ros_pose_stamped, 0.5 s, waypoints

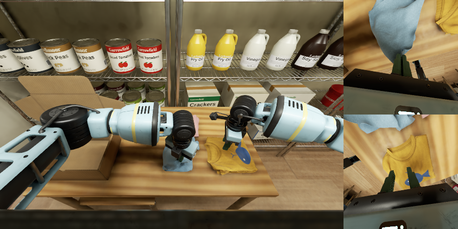R 440 -239 937, 1 0 -100, 96 -27 1, 33. L 376 -34 926, 1 0 -100, -53 -85 0, 2. Base. Head 0 44. Camera 106 0 1438, 72 0 -69, 0 -100 0
right_pose: {position: {x: 0.4401, y: -0.2389, z: 0.9370}, orientation: {x: 0.798, y: 0.603, z: 0.002, w: 0.003}}
right_gripper: {position: 0.0328}
left_pose: {position: {x: 0.3761, y: -0.0338, z: 0.9265}, orientation: {x: -0.961, y: 0.278, z: -0.004, w: 0.001}}
left_gripper: {position: 0.0022}
base: {forward: 0.0000, left: 0.0000, turn_left: 0.000}
head: {pan: 0.001, tilt: 0.768}

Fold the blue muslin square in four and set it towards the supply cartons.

right_pose: {position: {x: 0.4302, y: -0.2277, z: 0.9312}, orientation: {x: 0.784, y: 0.621, z: 0.002, w: 0.003}}
left_pose: {position: {x: 0.3750, y: 0.0017, z: 0.9362}, orientation: {x: -0.995, y: 0.097, z: -0.001, w: 0.000}}
left_gripper: {position: 0.0036}
head: {pan: 0.001, tilt: 0.767}
